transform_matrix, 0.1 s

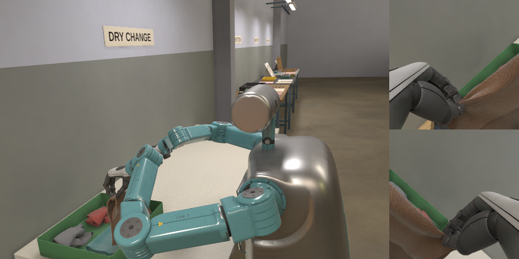R 606 -106 1050, 30 0 -96, 96 0 30, 0, tips 15 37 124, 22 51 126, 6 51 126. L 605 96 1049, 29 0 -96, -96 0 -29, 1, tips 15 -41 123, 20 -58 125, 5 -57 125. Base. Camera -24 900 1539, 35 -90 -26, -93 -35 -5
right matrix: -0.001 0.955 0.296 0.606 1.000 0.000 0.004 -0.106 0.003 0.296 -0.955 1.050; gripper: 0.000; thumb: 0.015 0.037 0.124; index: 0.022 0.051 0.126; middle: 0.006 0.051 0.126
left matrix: -0.003 -0.956 0.292 0.605 -1.000 0.004 0.003 0.096 -0.004 -0.292 -0.956 1.049; gripper: 0.001; thumb: 0.015 -0.041 0.123; index: 0.020 -0.058 0.125; middle: 0.005 -0.057 0.125
base: 0.000 0.000 0.000

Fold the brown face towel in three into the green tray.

right matrix: -0.001 0.953 0.303 0.608 1.000 0.001 0.000 -0.106 0.000 0.303 -0.953 1.032; thumb: 0.019 0.066 0.111; index: 0.019 0.031 0.116; middle: 0.005 0.042 0.120
left matrix: -0.002 -0.953 0.302 0.606 -1.000 0.003 0.001 0.096 -0.002 -0.302 -0.953 1.030; gripper: 0.000; thumb: 0.018 -0.064 0.112; index: 0.020 -0.039 0.117; middle: 0.005 -0.049 0.121
